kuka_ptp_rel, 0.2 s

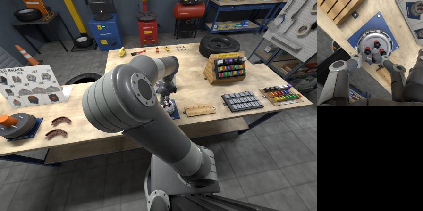R joints -80 34 -84 122 21 72 -12, 473 89 148, 0 0 -100, 84 -54 0, 18, tips 0 -22 176, 30 125 157, 0 20 178, -30 124 157. Torso joints 747. Camera 12 155 746, 58 -2 -82, -4 -100 0

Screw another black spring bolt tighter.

PTP_REL {A1 0.74, A2 -7.01, A3 5.15, A4 0.34, A5 -6.35, A6 -5.08, A7 -15.61}
